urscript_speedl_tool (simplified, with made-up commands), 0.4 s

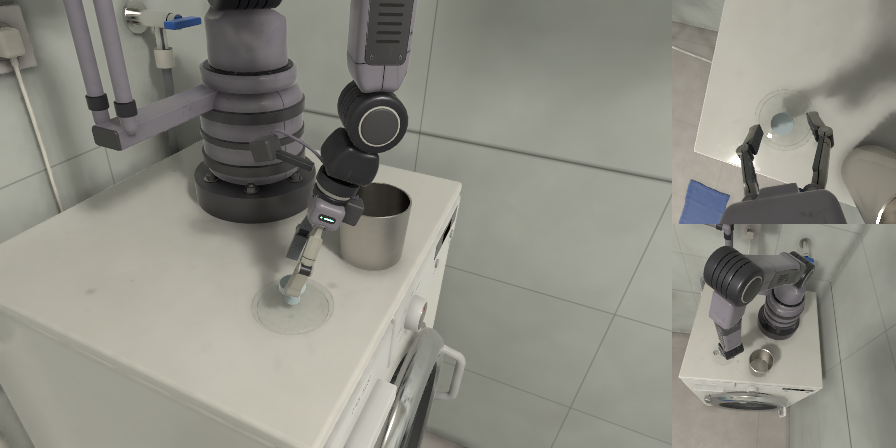R -38 336 432, -39 92 -3, -7 0 100, 57. Camera 1248, 2 54 84, 100 -3 0

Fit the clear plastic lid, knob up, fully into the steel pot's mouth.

speedl(in_tool([-0.014, -0.005, 0.060, 0.03, 0.02, -0.03]), a=5)
rq_move(126)
